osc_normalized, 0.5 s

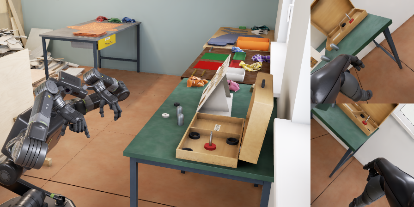R 386 -164 894, 0 1 -100, 100 8 0, 69, tips 15 -12 123, 15 101 125, 6 43 75, -10 40 65, -22 39 59. L 419 165 844, 0 0 -100, -98 18 0, 65, tips 15 -7 125, 24 -86 126, 6 -87 125, -10 -40 66, -21 -39 59. Base. Camera 988 -1403 1556, -19 91 -36, 98 21 2

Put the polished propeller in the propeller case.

[0.136, -0.214, -0.128, -0.005, 0.002, -0.107, -0.05, 0.000, 0.108, 0.008, 0.001, -0.094, 0.012, 0.000, 0.000, 0.000, 0.000, 0.000, 0.000, 0.000, 0.000, 0.000, 0.000, 0.000, 0.000, 0.000, 0.000, 0.000, -0.35, 0.000, 0.000, 0.000, 0.000, 0.000, 0.000, 0.000, 0.000, 0.000, 0.000, 0.000, 0.000, 0.000, 0.000, 0.000, 0.000, 0.000, 0.000]
